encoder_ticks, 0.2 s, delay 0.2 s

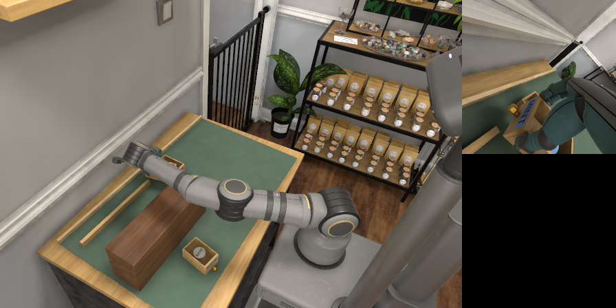R joints -32 85 -82 41 39 70 76, 666 -26 102, 8 -11 -99, 25 -96 13, 53, tips 13 6 105, 18 71 105, 3 72 105. Torso joints 482. Base. Camera 98 620 939, 29 -68 -68, -89 -45 7
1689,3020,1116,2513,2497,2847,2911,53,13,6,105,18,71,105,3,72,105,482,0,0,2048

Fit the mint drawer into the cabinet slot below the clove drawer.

1690,3021,1116,2512,2497,2848,2912,38,14,29,102,17,56,104,4,63,104,482,-1,112,2049
